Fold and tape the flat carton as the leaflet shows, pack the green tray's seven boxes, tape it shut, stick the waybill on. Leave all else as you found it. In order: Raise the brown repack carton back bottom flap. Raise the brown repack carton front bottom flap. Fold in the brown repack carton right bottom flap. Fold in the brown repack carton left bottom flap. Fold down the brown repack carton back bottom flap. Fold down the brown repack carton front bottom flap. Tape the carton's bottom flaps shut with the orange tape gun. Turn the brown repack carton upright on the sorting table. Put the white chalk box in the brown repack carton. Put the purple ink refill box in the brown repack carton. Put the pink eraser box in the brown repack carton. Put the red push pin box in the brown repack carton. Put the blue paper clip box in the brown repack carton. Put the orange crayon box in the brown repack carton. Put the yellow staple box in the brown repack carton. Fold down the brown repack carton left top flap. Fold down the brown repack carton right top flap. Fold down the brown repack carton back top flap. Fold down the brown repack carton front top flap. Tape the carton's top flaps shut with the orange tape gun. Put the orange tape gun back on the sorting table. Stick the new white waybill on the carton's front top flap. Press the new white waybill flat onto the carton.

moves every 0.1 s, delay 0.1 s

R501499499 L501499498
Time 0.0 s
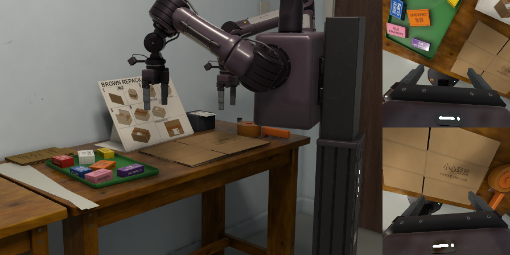C512 R534590756500600500543500590110e606497759 L469579692500600500543500590110e485499619

R501498499 L501498498
R501495499e497495500 L501495499e500497503
R500490499e497490500 L500491499e500492503
R500487498e497486500 L500488498e500488502
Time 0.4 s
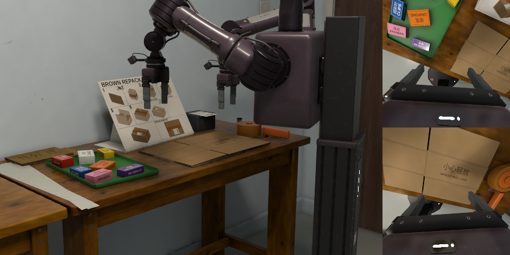C512 R534589756500600500543500590110e606496759 L469577692500600500543500590110e485498619

R501484498e497483500 L501484498e500485502
R501479499e497480500 L501479498e500482502
R501476499e498479500 L501476499e501480503
R501473499e499478499 L501474499e502479503
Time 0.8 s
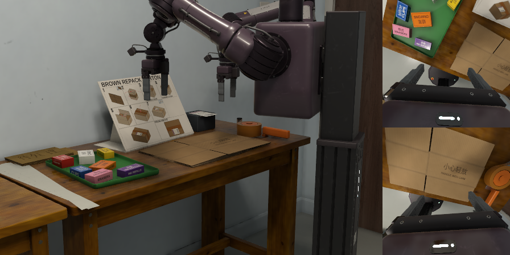C512 R534581756500600500543500590110e606489759 L469569692500600500543500590110e485491619

R501476499e498478499 L501476499e501480503
R500478498e497478500 L500479498e501481502
R500479498e497479500 L500480498e501481502
R501481499e497480500 L500481499e500482502
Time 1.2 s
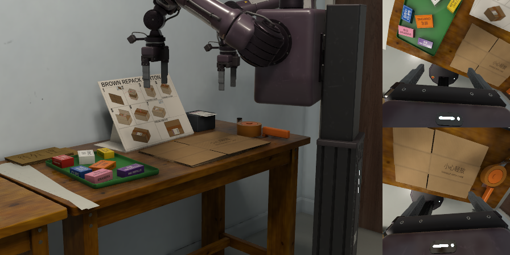C512 R534570756500600500543500590110e606480758 L469559692500600500543500590110e485481619

R501480499e497480500 L501480499e500482503
R501480498e497480501 L501480499e500482503
R501479498e497479500 L501480498e500481502
R501478499e497478500 L501479498e501480502
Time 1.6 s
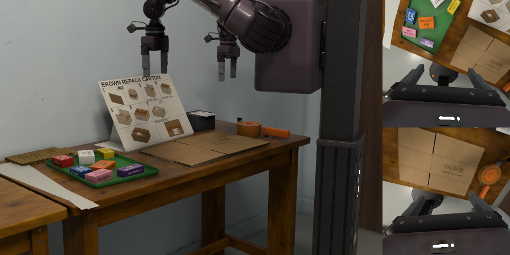C512 R534562755500600500543500590110e606471758 L469550692500600500543500590110e485472619

R500479499e497479500 L501479498e500480502
R501479498e497479500 L501479498e500481503
R501479499e497479500 L500479498e500481503
R501478499e497479500 L500478499e501480503
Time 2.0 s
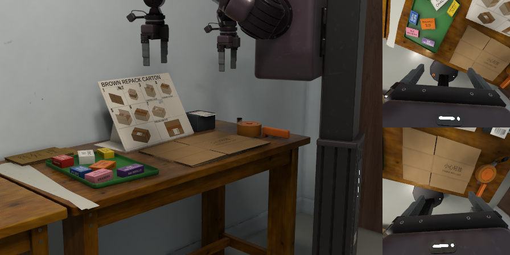C512 R534552756500600500543500590110e606462758 L469541692500600500543500590110e485463619

R501479498e497479500 L501480498e500481503
R500479498e497479500 L501479498e500481502
R501480499e496479500 L501480498e500482503
R501479499e497479500 L501480498e500481503
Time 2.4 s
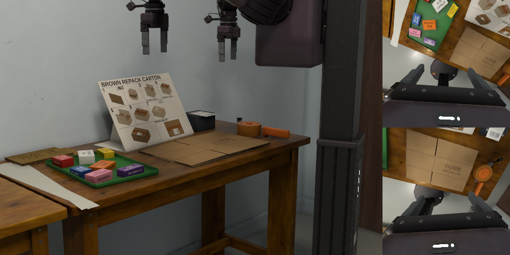C512 R534543756500600500543500590110e606453758 L469532692500600500543500590110e485454619

R501478498e497479500 L501479498e501480503
R501479498e497479500 L501479499e501481503
R501480498e496479500 L501480499e500482503
R500479499e496479500 L501480498e500481503
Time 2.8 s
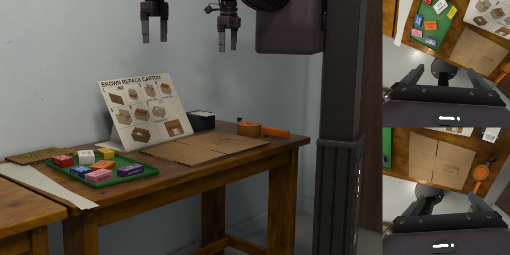C512 R534534756500600500543500590110e606444758 L469523692500600500543500590110e485445619

R500479499e497479500 L500479498e500481502
R501480498e497479500 L500480498e500481503
R501479498e497479500 L501480498e500481503
R501478498e497479500 L501479498e501481503
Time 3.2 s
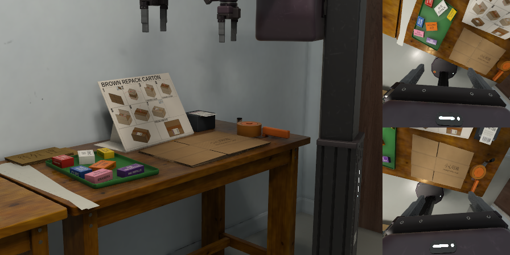C512 R534525756500600500543500590110e606434758 L469514692500600500543500590110e485436619

R501480499e497480500 L501480498e500481503
R501483499e496480501 L501483498e499483503
R501487498e495483502 L501488498e499486503
R501492498e496489501 L501492498e500491503
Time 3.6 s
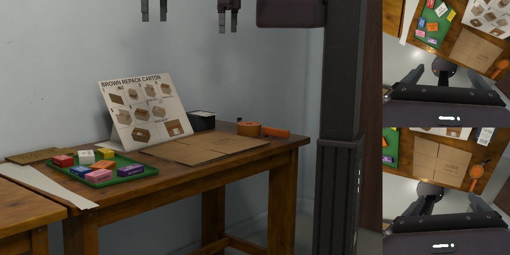C512 R534517756500600500543500590110e606426759 L469506692500600500543500590110e485427619

hold
L501498498
hold
R501497498
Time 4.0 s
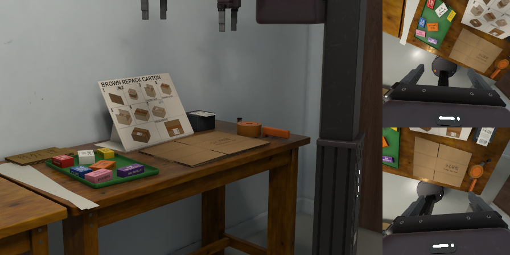C512 R534516756500600500543500590110e606423759 L469505692500600500543500590110e485425619

hold
hold
B499497499
B497490497
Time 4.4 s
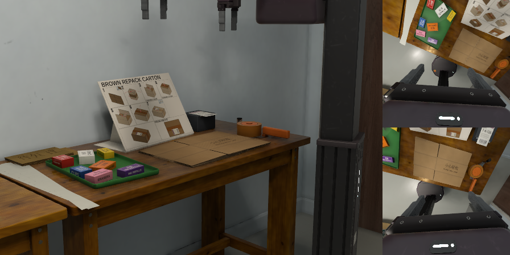C512 R534516756500600500543500590110e606423759 L469505692500600500543500590110e485425619

B494481495
B492473493
B490466491
B488460489
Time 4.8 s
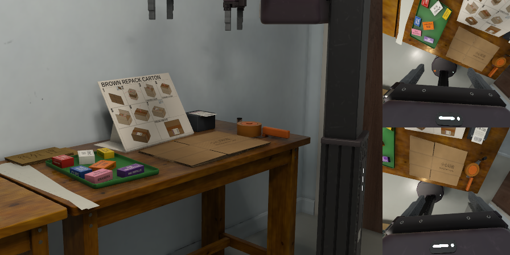C512 R542516763500600500545500589110e613423764 L476505700500600500545500589110e490424626

B486455487
B485452486
R501499499 B485450486
B484448486
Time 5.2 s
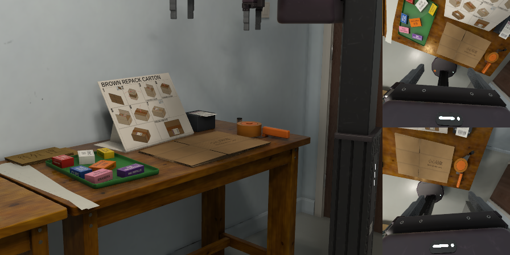C512 R563516781500600500548500588110e632423778 L494505722500600500548500588110e504424645

B484448485
B485450486
B486453487
B487457488
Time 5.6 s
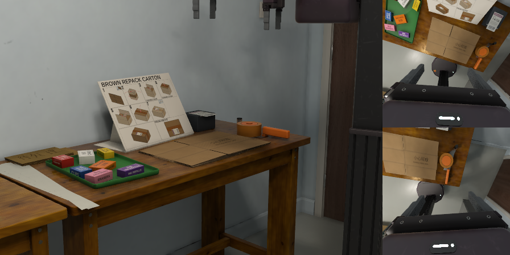C512 R586516800500600500552500585110e654423793 L514505743500600500552500585110e520425666

B488463489
B491469491
B493476494
B495484496
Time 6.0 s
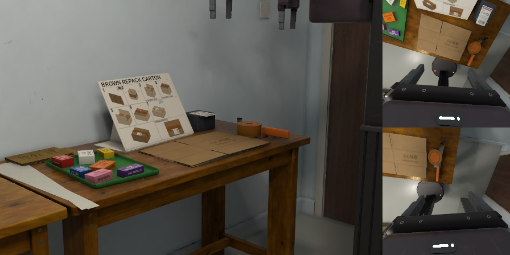C512 R602516811500600500555500584110e671423804 L529505757500600500555500584110e533425681

B498493498
hold
hold
hold
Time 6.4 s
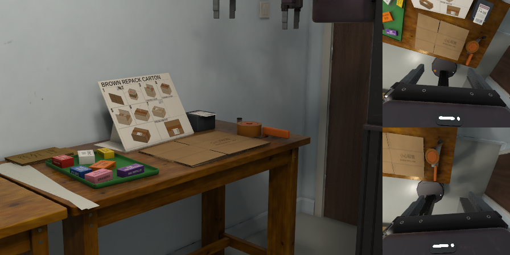C512 R604516813500600500555500583110e675423807 L531505759500600500555500583110e536425685

hold
hold
hold
hold
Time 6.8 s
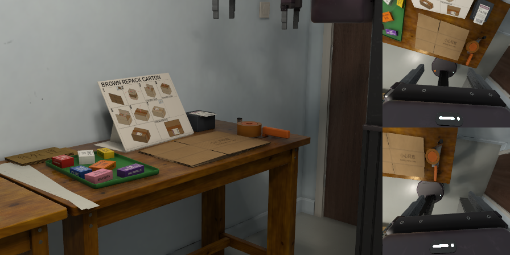C512 R604516813500600500555500583110e676423807 L531505760500600500555500583110e537425685

hold
hold
R500506500500497503460 L496504502503502496460e499503501
R501516504499495507460 L492509509507505491460e494509500
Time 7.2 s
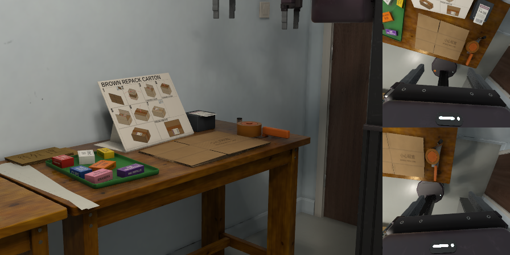C512 R604516813499600500555501584110e676423807 L531505760501600500556499583110e537425685

R502530506498493511460 L487515518511509485460
R502542505499491513500 L483522526516512480500
R503550499501491513460 L480528532520512476500
R503553491503492511460e518536502 L480532533522510476460
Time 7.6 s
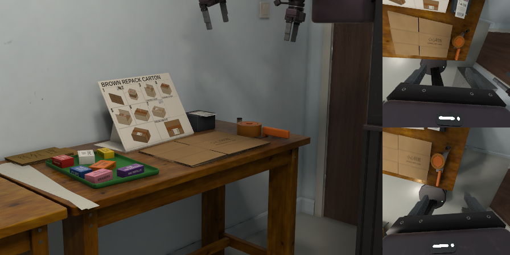C512 R605532816483598497543511589082e686438810 L525513770528595517563469571090e532433685

R501553484505492508460 L485536532524507477460
R502552479508491506462 L490538531525502479460
R500552476510490505500 L498542528526497483460
R498551474512489504500 L506545524525492487460
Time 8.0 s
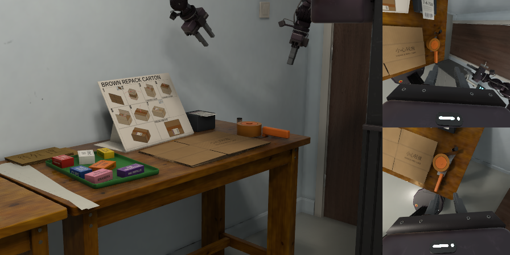C512 R605556809472596502529507595027e691452811 L518530785559569543550428548033e529457692

R496549472514488503500 L510546517522486491500
R493547470516486502500 L514545511520482495500
R489543468517485501500 L515544504518478498500e501561451
R486540468517485501500e499554477 L514543499515475499500
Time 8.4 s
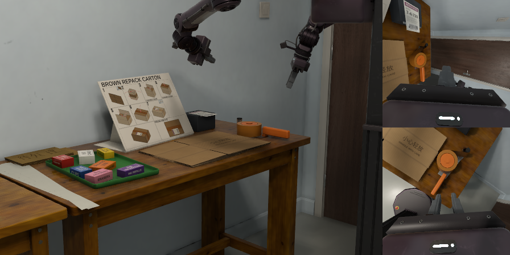C512 R601578797466593516510487599025e695482807 L523551793553543573533410529000e527485682

R486536470516486501500 L513542495513472501500
R486532473515487500500 L513543492512470502500
R484530473515487500500 L511544488509467502500
R482529471516486501500 L508545483506465502500e546547479
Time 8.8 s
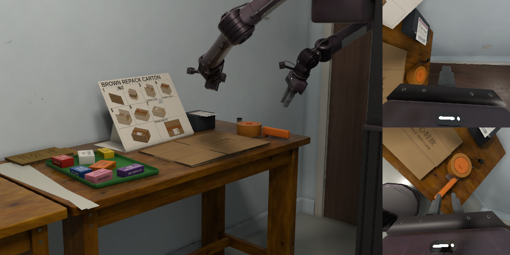C512 R594594784462588529489465593025e692503798 L529570790516528595523406524000e535510661

R480528468517485501500 L505546477503464501500e550541489
R476528466518484500500 L502547473500463499500e554536500
R472527464518484500500 L496548469495464496500
R470526461517485501500 L492548466491466492500
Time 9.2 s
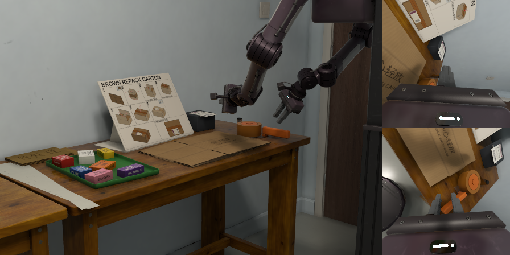C512 R584607770454579540468443576025e676521789 L530592780466527590508405531000e556528655

R469525459516485501500 L487546464487470486500
R468523459515485501500 L483544463484475481500
R467520459513486501500e460515459 L479540464483481478500e500500501
R469518461511488501500e463510459 L477533468484486476500e489496499
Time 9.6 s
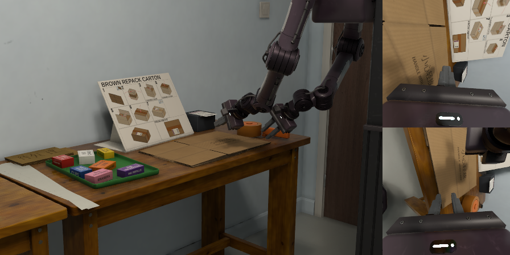C512 R570618752443568546454427551025e657534771 L523612765443555561472417548000e570534657

R475513469509490501500 L480523475488491479500
R484508478506493501500 L486513483492496484500
R493504489503497501500 L494506491495499491500
hold
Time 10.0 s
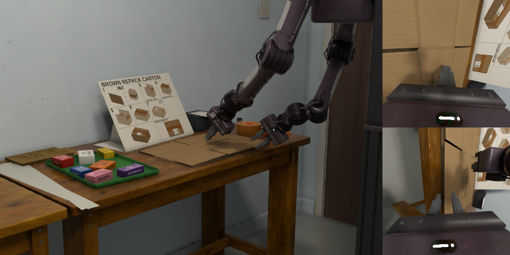C512 R559624739436561546450421535025e644537755 L515622755456578544445438556000e566533657

hold
L501498501500500500500
hold
hold
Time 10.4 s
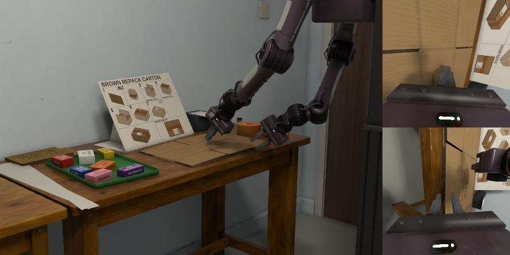C512 R560624740436561546450421535025e644537755 L515622755457579544445438556000e566533657

hold
hold
R502499500
L502499500
hold
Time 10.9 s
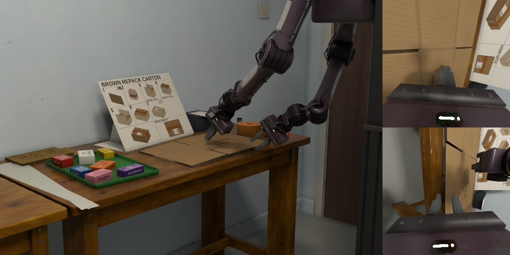C512 R560624740436561546450421536025e644537755 L515622755457579544445438556000e566533657

hold
R500501501 L501501500
R498503502 L500505500
R497505504 L500508500
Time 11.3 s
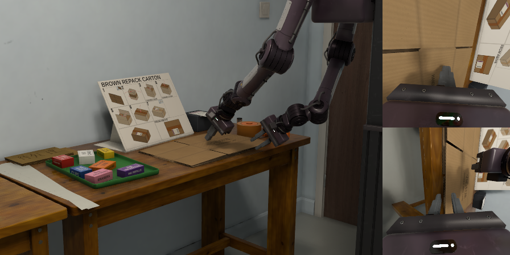C512 R560624740436561546450421536025e644537755 L515622755457579544445438556000e566533657

R497507504 L500510500
R498507503 L501509500
R499504501 L501506500
R500502500
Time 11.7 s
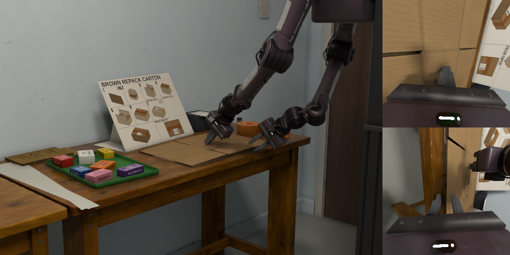C512 R558627742436561546450421536025e643537753 L515626755457579544445438556000e566533661

hold
hold
R498501502 L501503499
R496500503 L501505499
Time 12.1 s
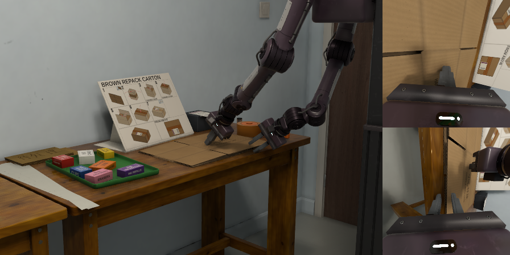C512 R558627742436561546450421536024e642537753 L515627755456578544445438556000e567533662

R494500506 L501506499
R492500508 L501506499
R494499507 L501506499
R495498505
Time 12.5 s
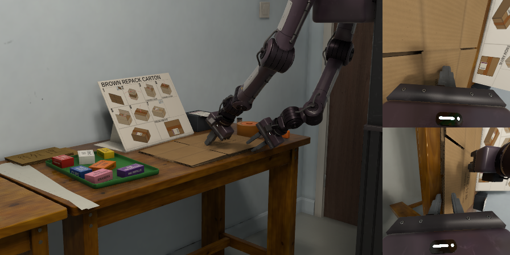C512 R556627744436561546450421536025e642536754 L515627755456578544445438556000e567533662

R497494504500500502500
R498490502500500504500
R498486503501500506500
R497484504501499508500
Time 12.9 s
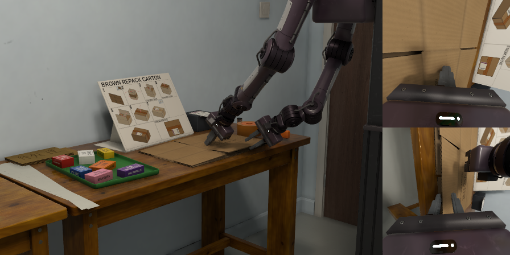C512 R555624745434559546453419536026e642536756 L515627755456578544445437555000e567533662

R495484506501496512500
R492486507501493515500
R490492509499488515500
R490499509497483514500
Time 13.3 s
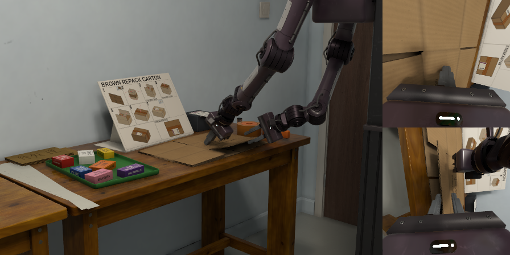C512 R553619747421546540465412532026e644536759 L514627756456578545445437555000e567533663

R492502509497484511500
R494501507498489508500
R496499503499494505500
hold
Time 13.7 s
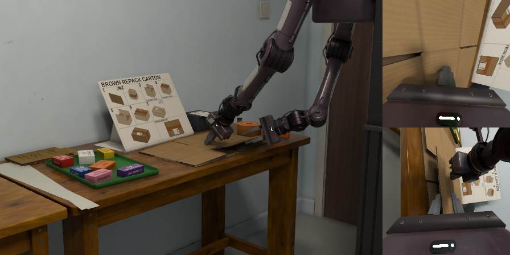C512 R551620750409536521471409529026e645535765 L514627756456578545445437555000e567533663

hold
R498498503
R497498505501499501500
R497498508501498501500e495497509
